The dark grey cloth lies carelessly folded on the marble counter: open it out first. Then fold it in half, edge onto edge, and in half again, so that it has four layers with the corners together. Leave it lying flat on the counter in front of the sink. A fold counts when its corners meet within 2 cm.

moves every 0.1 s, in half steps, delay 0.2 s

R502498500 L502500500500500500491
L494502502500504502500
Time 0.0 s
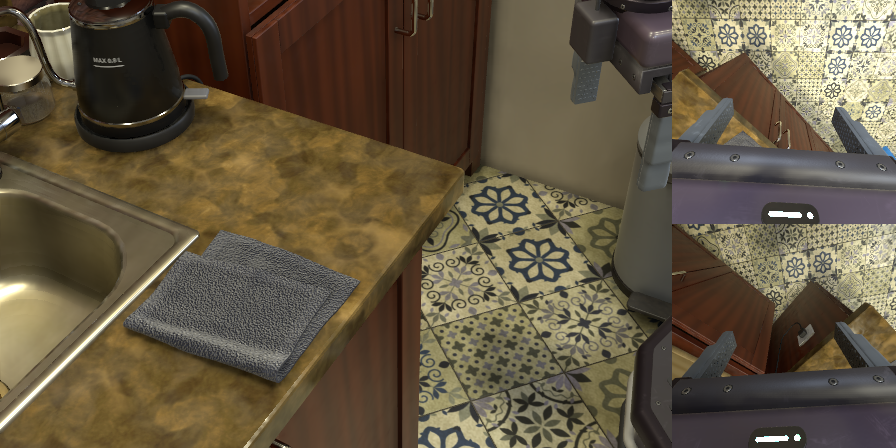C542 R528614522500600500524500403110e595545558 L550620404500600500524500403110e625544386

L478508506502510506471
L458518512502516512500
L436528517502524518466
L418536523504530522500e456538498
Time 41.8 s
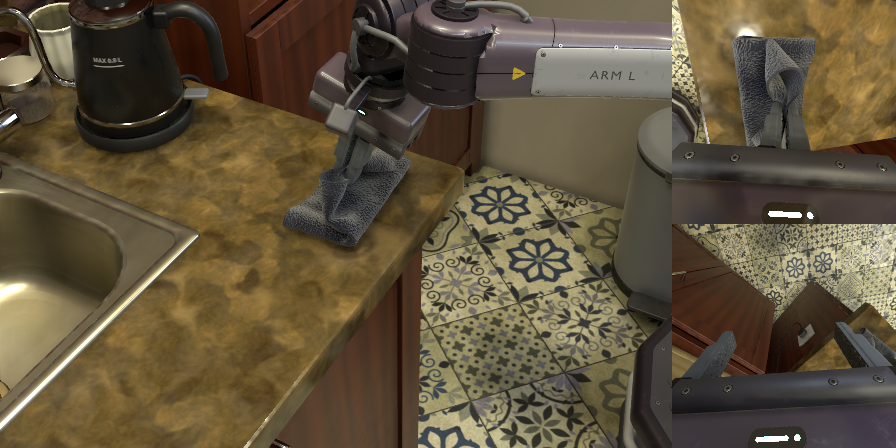C542 R528614522500600500524500403110e596545558 L493665451476596515418471549004e590612422

L504500498
hold
hold
hold
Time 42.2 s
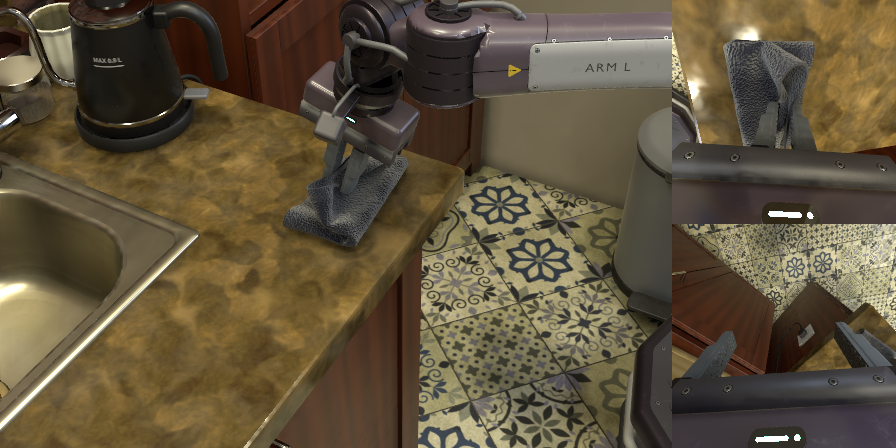C542 R528614522500600500524500403110e596545558 L492667451477596514418473550020e590611424

L506496498500500502520
hold
hold
hold
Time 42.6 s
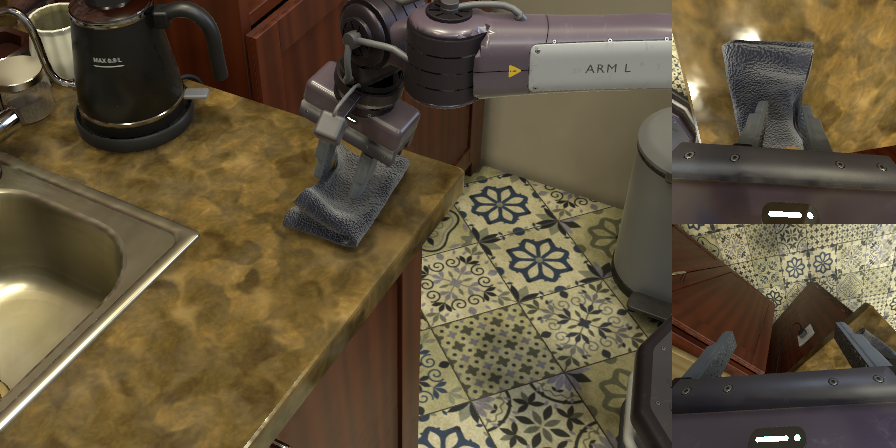C542 R528614522500600500524500403110e596545558 L492667451476596514418472550040e590611423

L506498498500498500515
hold
hold
hold
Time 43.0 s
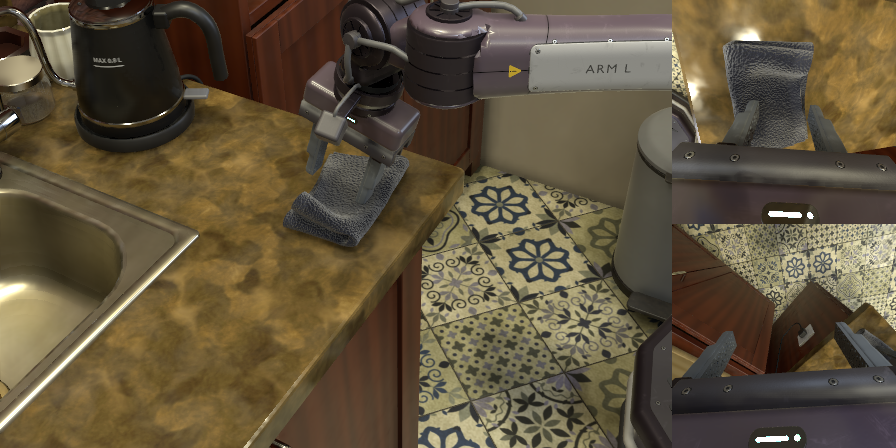C542 R528614522500600500524500403110e596545558 L492667451476596514417472549055e590611424

L510490498
L514476498
L516462492500502500500
L516454486498506502500e496482494
L510456482490516506494e496476492
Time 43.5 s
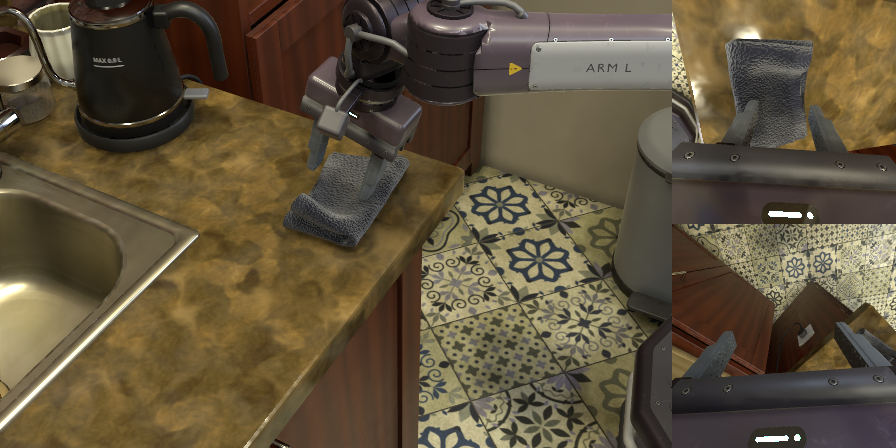C542 R528614522500600500524500403110e596545558 L493664451476596514418472549055e590612423

L502470484482528510500e498486498
L496484486476538514489
L492492486474542516500
L492494484472542514495
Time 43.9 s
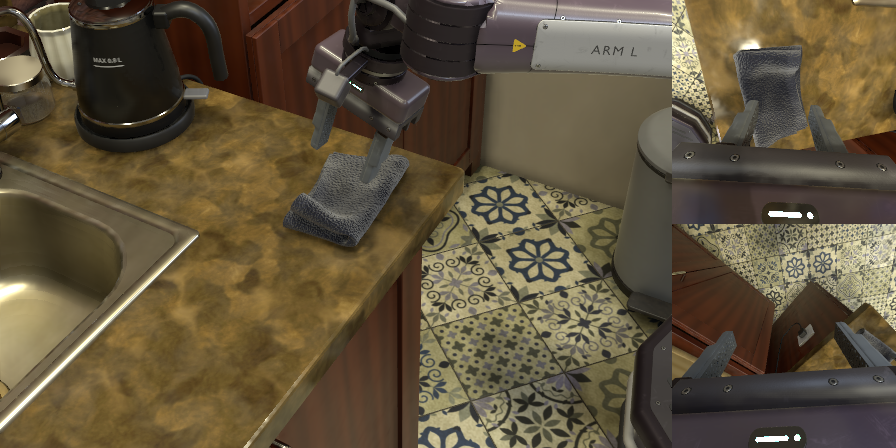C542 R528614522500600500524500403110e596545558 L493656448472596508428474564050e590610421

L490494484472540514500
L490494486474540516495
L490496486474540516500
L490496486474540516496
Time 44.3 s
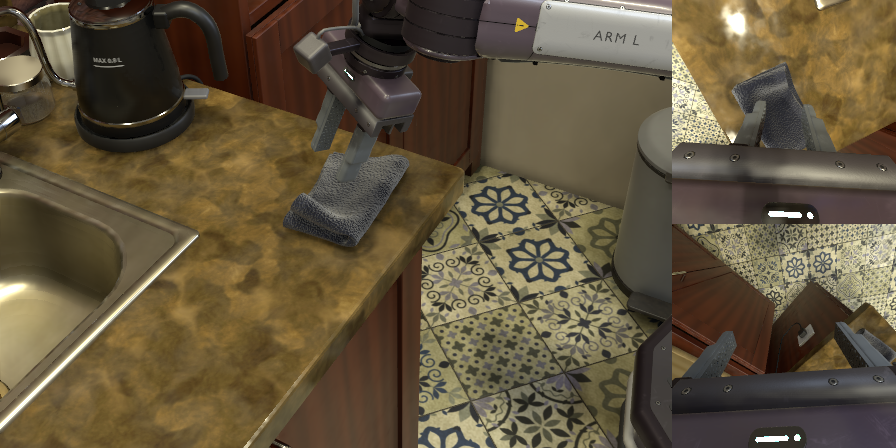C542 R528614522500600500524500403110e596545558 L490655445463593498455483588034e590612419

L490496488476540514500
L494500490482530510500
L498498494490514506500
L502498498498504502500
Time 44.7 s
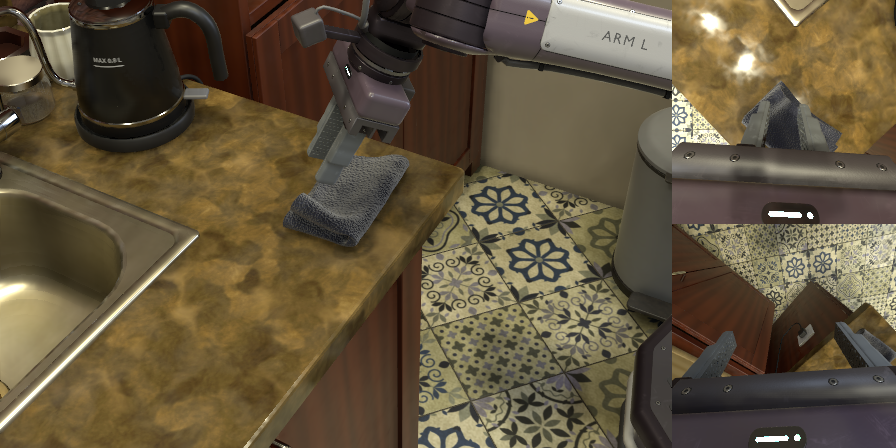C542 R528614522500600500524500403110e596545558 L487655442452588494484498599030e590615414

hold
hold
hold
hold
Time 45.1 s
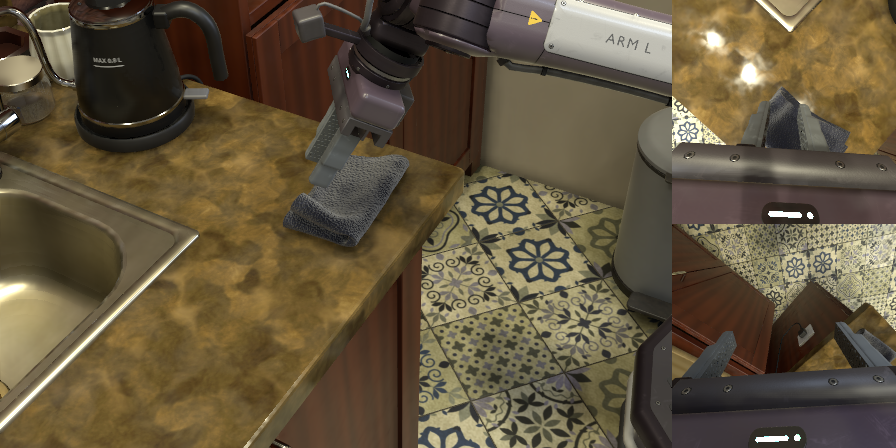C542 R528614522500600500524500403110e596545558 L486655442450587494488500599030e590615414

L504496498
hold
L504496498
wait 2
L502498514500502502495
L498502534500506504484
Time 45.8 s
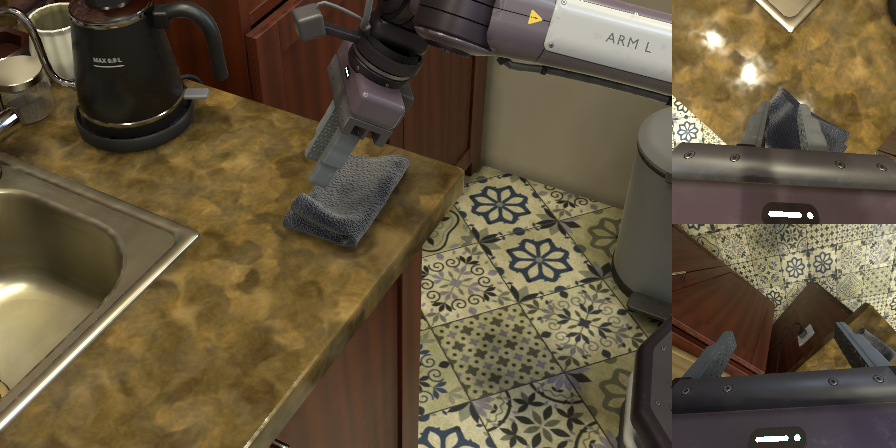C542 R528614522500600500524500403110e596545558 L486655442451587494488500599030e590615414

L495508554500514506500
L493514568500520508478
L493522568500526506500
L493526564500530504482
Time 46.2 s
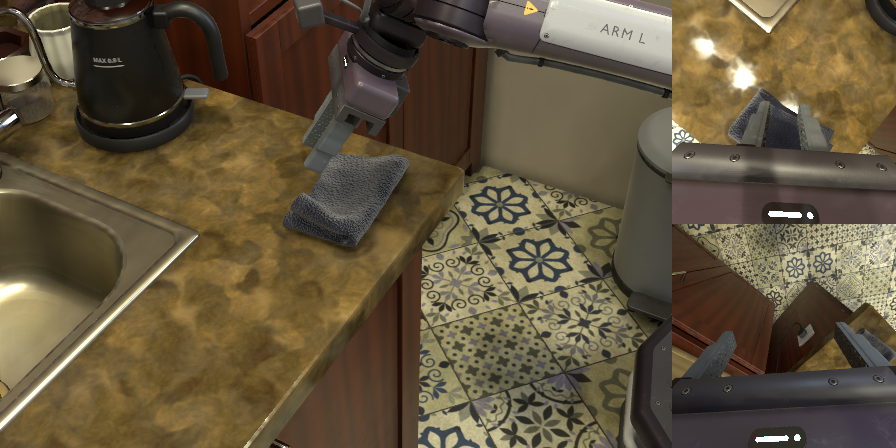C542 R528614522500600500524500403110e596545558 L484657452447585498497500600018e590615418

L495530552500532502500
L500534544500532502500
L504538530502524500500
L506538516502514500500
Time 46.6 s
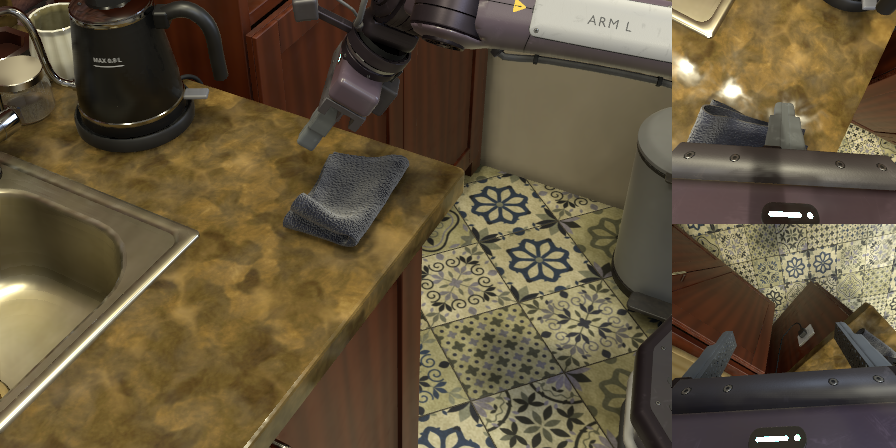C542 R528614522500600500524500403110e596545558 L482664465446584511520501598000e590614424

L508530506500508500500
L510524500
L514512500
L518502498
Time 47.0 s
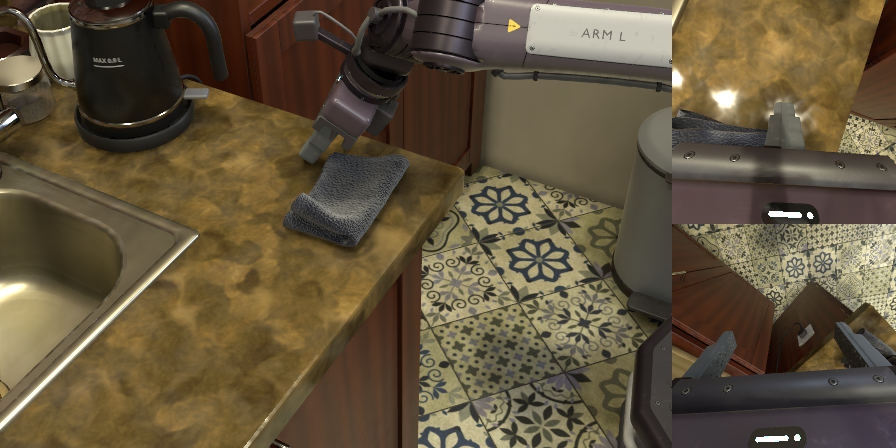C542 R528614522500600500524500403110e596545557 L483671468448584515528500596000e591615426

L520498496
L518498496
L518498498
L520498498
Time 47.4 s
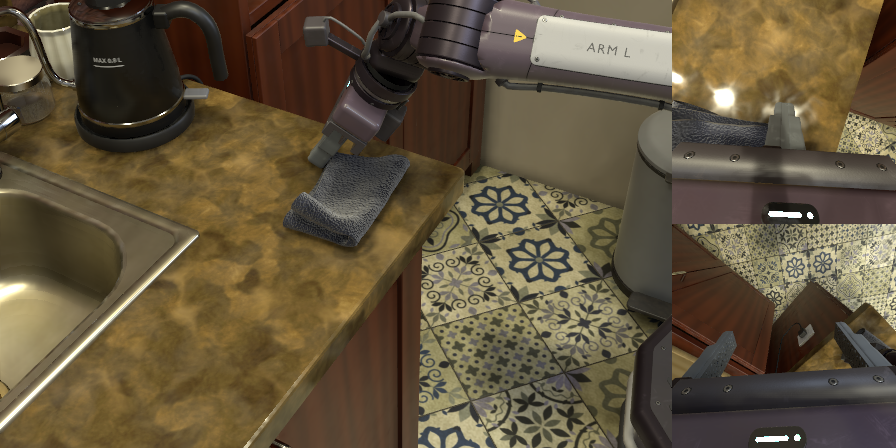C542 R528614522500600500524500403110e596545557 L486672467448584515527500596000e592620422

L518498500
L518498498
L518498498
L516498500
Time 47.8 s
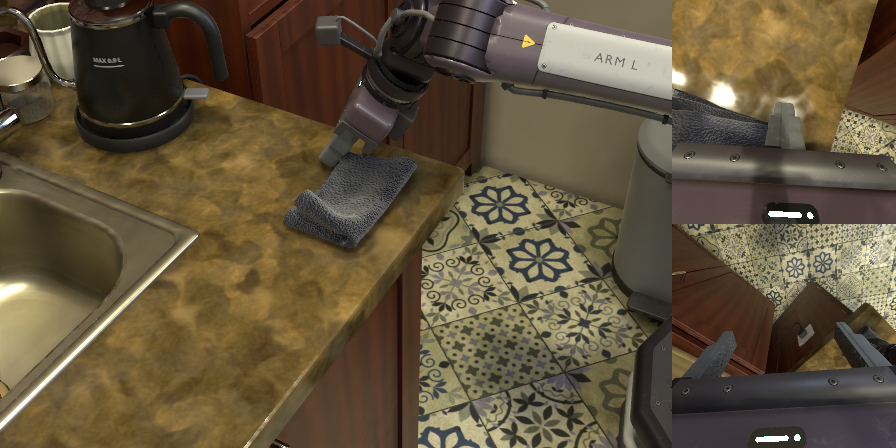C542 R528614522500600500524500403110e596545558 L489672467448584515527500596000e592623418

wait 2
L504498498
hold
L504494498
L502482498
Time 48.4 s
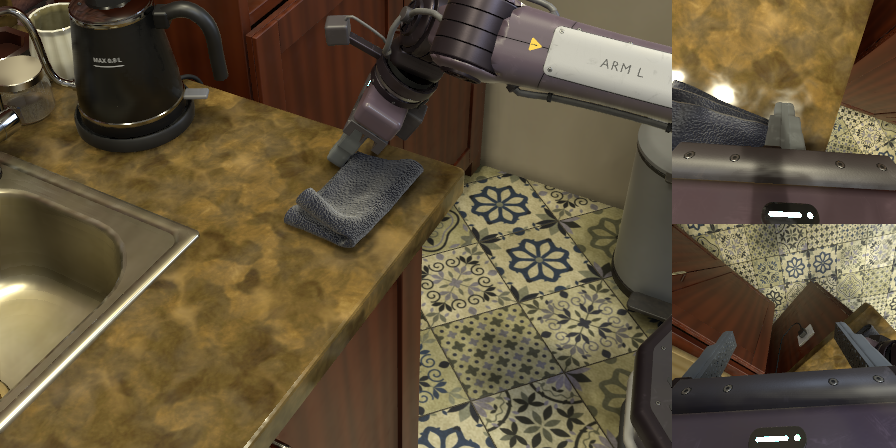C542 R528614522500600500524500403110e595545558 L491672468448584515528500596000e593624417

L498468500
L496456496500498500500
L496448486500492500514
L496450464500482500500
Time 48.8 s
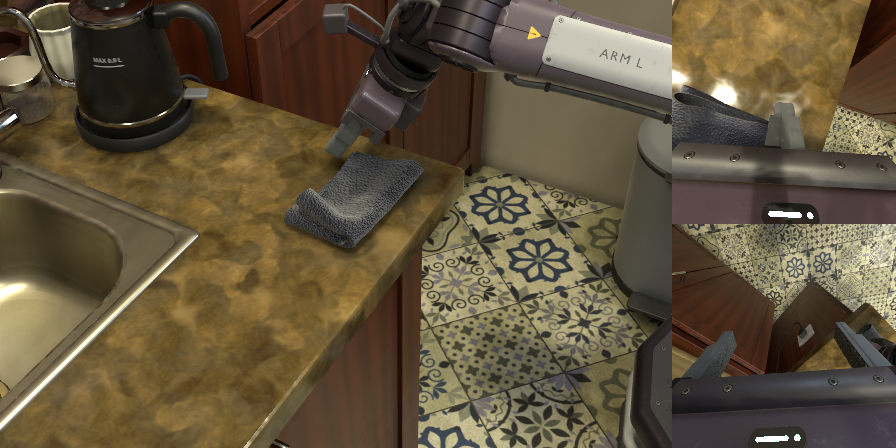C542 R528614522500600500524500403110e596545558 L490666467448584514527500596000e592621418

L499458442500472498523e498492494
L499468428500468498500e498492488
L499478424500468498514e498490486
L497482426500470498500
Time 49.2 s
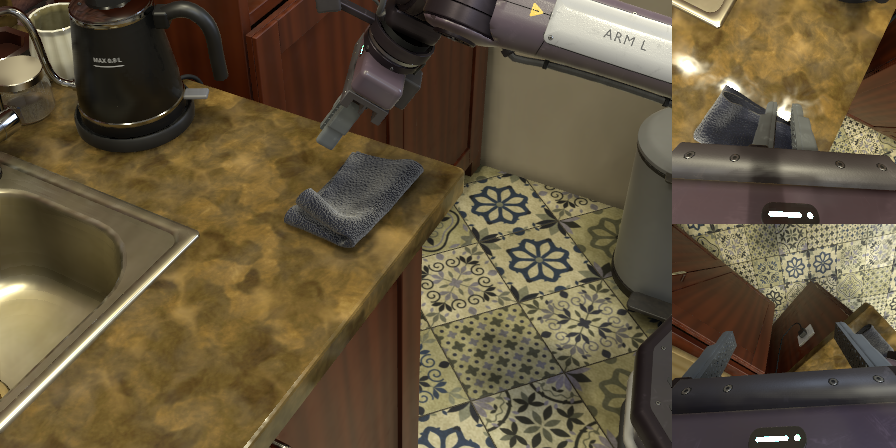C542 R528614522500600500524500403110e596545558 L488657456447585505509500600023e591619416

L499488434500474498500
L501492448500482498500
L502496464500490498500
L502498480500494500500
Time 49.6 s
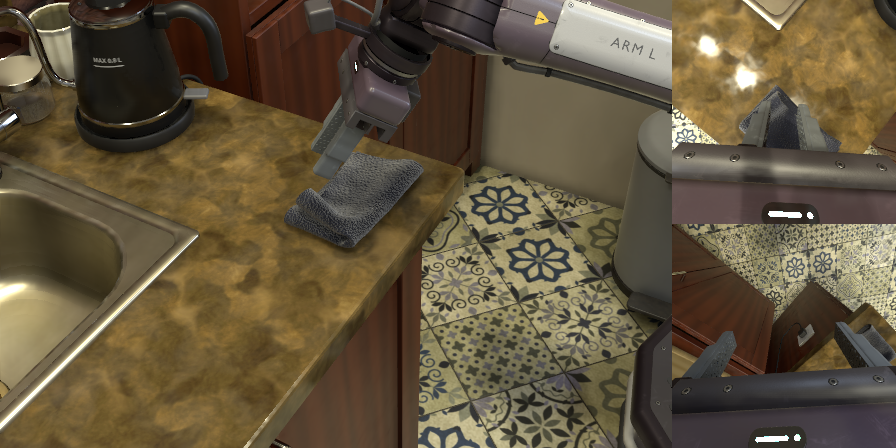C542 R528614522500600500524500403110e596545558 L487654442448585495490500599029e591617412

L502498492500498500500
hold
hold
hold
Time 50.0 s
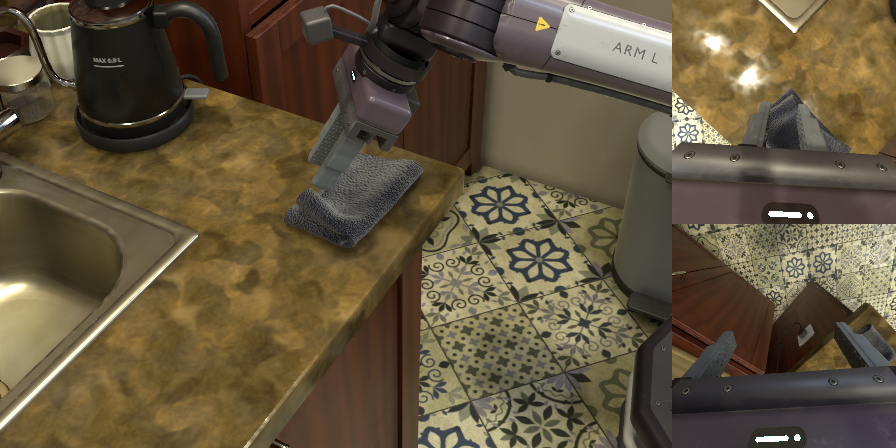C542 R528614522500600500524500403110e596545558 L487654440449586494488500599029e591617412

hold
L504510496500484504500
L502522494498468508500
L500532494498468508500
L502534496500476506500
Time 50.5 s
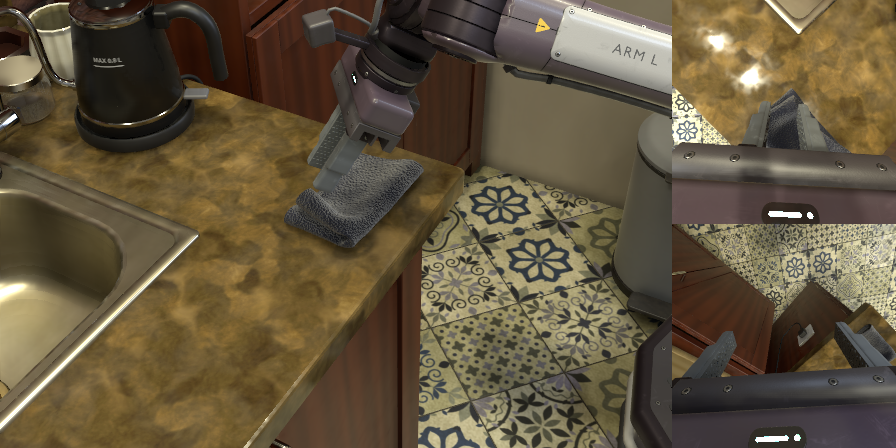C542 R528614522500600500524500403110e596545558 L487657439448584487476500597029e592619412

L504532496
L504530496
L502528496
L502528498500500500500
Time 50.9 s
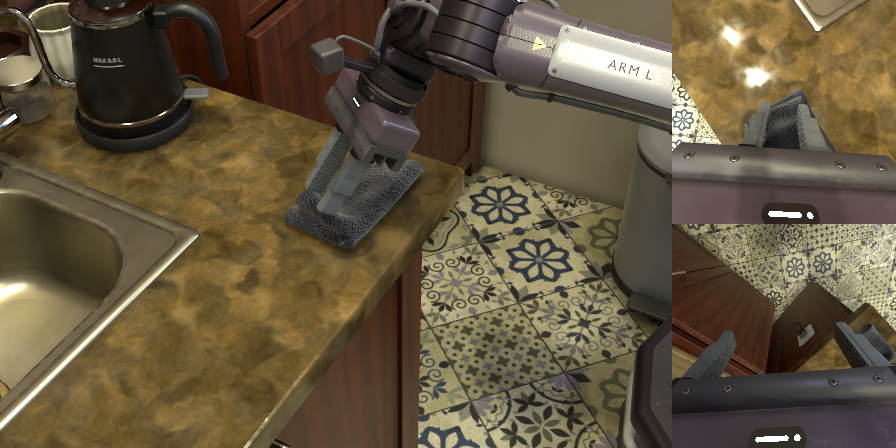C542 R528614522500600500524500403110e596545558 L487664439447583481466500594029e593623412

L504526500
L504522498
L496512484500500502500
L490506468498500504500
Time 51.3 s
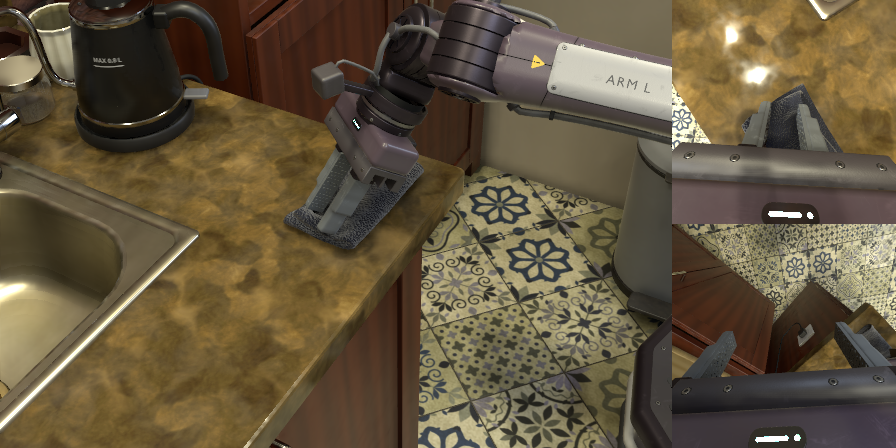C542 R528614522500600500524500403110e596545558 L486670439447583481466500594029e593624412

L483506450498500506500
L477506440498500506500
L477506436498500506500
L477506436496500508500
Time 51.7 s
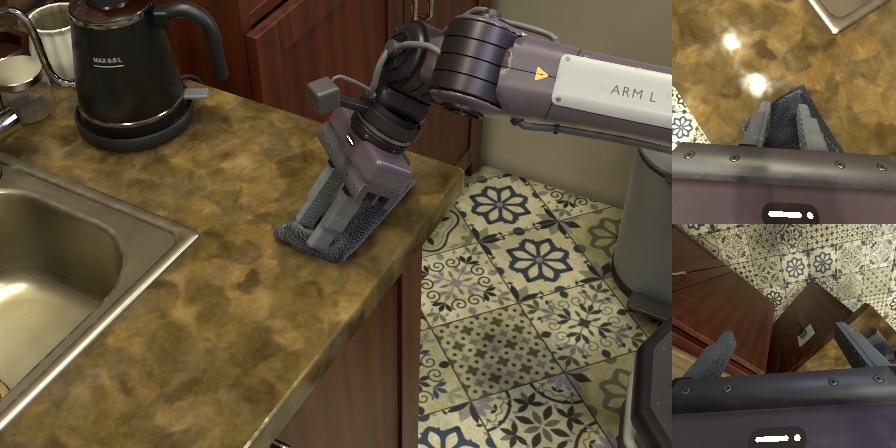C542 R528614522500600500524500403110e595545557 L482670431444580480466500594029e593623408

L477506436496500508500
L477506436496500508500
L477506436498500508500
L479506438498500508500
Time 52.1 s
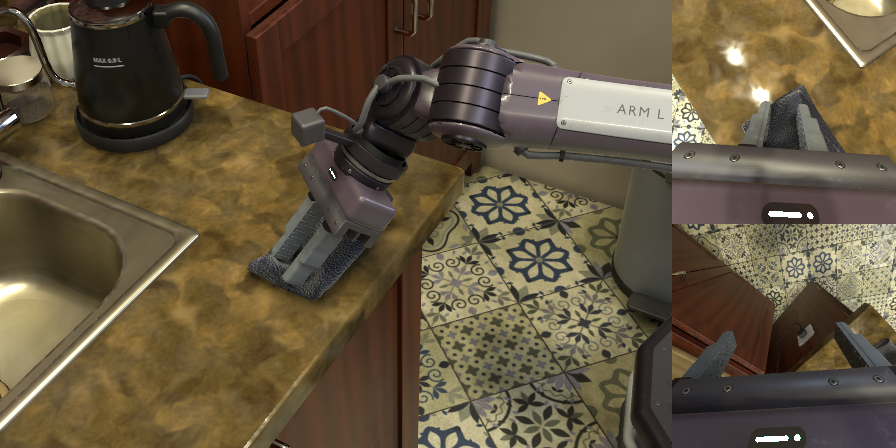C542 R528614522500600500524500403110e595545557 L476670418439576478466500594029e594622403

L479506438496500508500
L479506440496500508500
L479506438496500508500
L481506440496502508500
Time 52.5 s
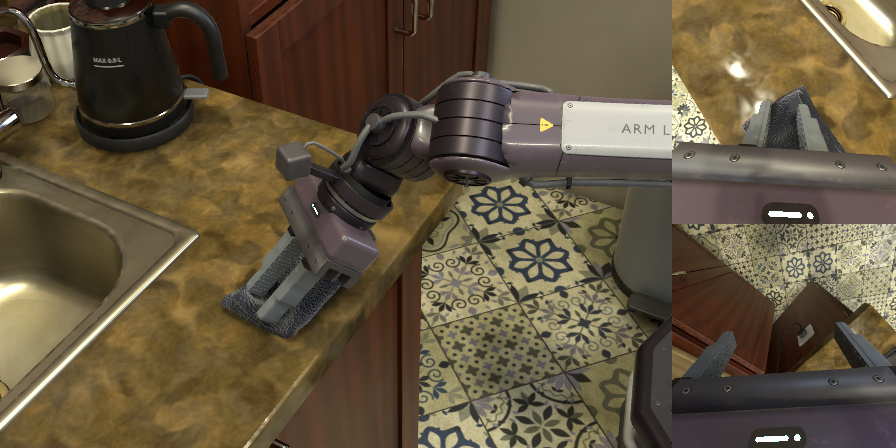C542 R528614522500600500524500403110e595545557 L471670406434571477467500594029e593620401

L487506448498500506500
L490506460498500504500
L498506476
hold
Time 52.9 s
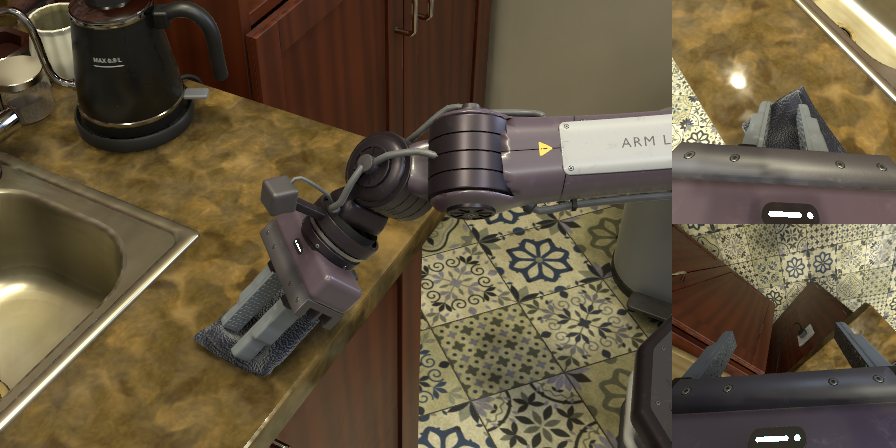C542 R528614522500600500524500403110e595545557 L466670396430567476467500594029e593617402

hold
hold
L510490496
L512472498
L514452500
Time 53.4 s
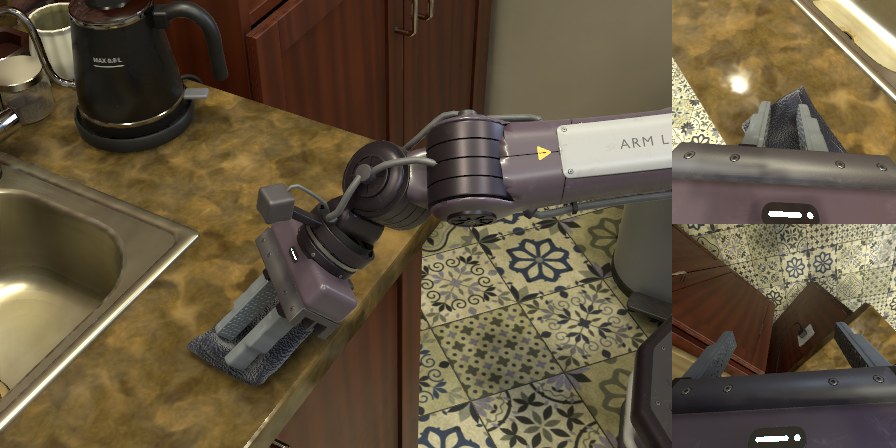C542 R528614522500600500524500403110e595545558 L466669395430567476468500595029e593617401

L520436502500500500509
L532428502502498500500e512500462
L546426500504498496527
L564430497504496490500
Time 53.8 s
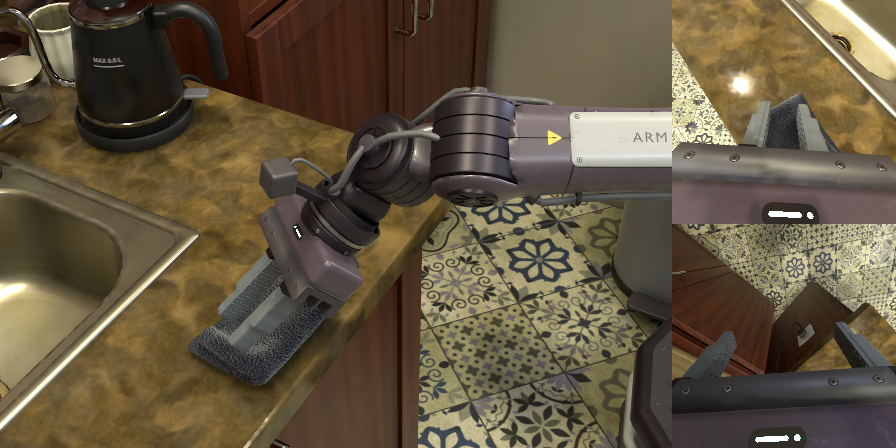C542 R528614522500600500524500403110e596545558 L469659395430567475467500594029e595617393

L578434493504496486540
L590444491506494484500
L592456489508494482533
L568472491506494486500
